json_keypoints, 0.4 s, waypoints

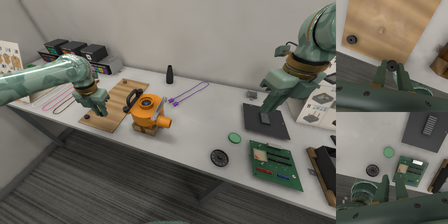R 441 -302 1019, 0 -2 -100, 17 -99 2, 14. L 541 288 885, 0 1 -100, -14 -99 -1, 23. Base. Head 0 48. Camera 179 0 1291, 67 0 -74, 0 -100 0
{"right": {"points": [440.2, -299.4, 1139.3, 437.9, -285.6, 1018.9, 443.5, -319.1, 1019.8]}, "left": {"points": [540.4, 287.0, 1004.8, 537.6, 266.6, 884.6, 543.7, 308.9, 884.9]}, "base": [0.0, 0.0, 0.000], "head": [-0.001, 0.836]}

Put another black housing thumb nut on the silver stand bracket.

{"left": {"points": [545.7, 249.6, 1091.6, 544.0, 232.8, 971.6, 547.8, 266.0, 971.6]}}
